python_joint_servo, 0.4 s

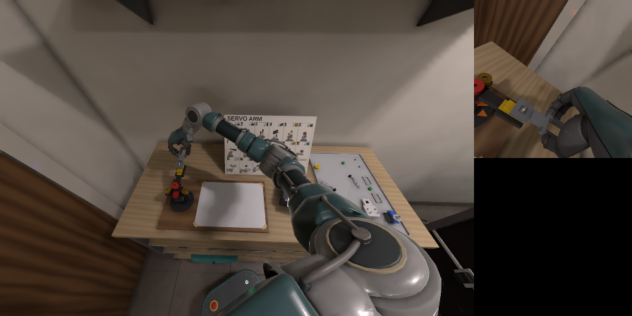R joints 54 26 -46 73 69 -70 -29, 646 -56 170, -1 2 -100, 52 85 1, 29, tips 15 26 124, 23 69 125, 6 70 125, -10 43 56, -22 42 51. Torso joints 777. Base. Head -29 50. Camera 122 -40 694, 56 -31 -77, -49 -87 0
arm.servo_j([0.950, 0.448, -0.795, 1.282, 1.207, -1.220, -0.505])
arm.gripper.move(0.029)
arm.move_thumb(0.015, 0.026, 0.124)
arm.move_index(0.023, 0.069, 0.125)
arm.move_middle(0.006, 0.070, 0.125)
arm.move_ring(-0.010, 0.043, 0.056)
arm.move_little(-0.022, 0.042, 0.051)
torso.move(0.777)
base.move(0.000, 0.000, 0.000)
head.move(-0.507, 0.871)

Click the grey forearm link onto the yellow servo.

arm.servo_j([0.949, 0.444, -0.797, 1.279, 1.205, -1.217, -0.506])
arm.gripper.move(0.014)
arm.move_thumb(0.017, 0.053, 0.115)
arm.move_index(0.022, 0.055, 0.121)
arm.move_middle(0.005, 0.056, 0.120)
arm.move_ring(-0.010, 0.043, 0.055)
arm.move_little(-0.021, 0.041, 0.051)
head.move(-0.506, 0.872)
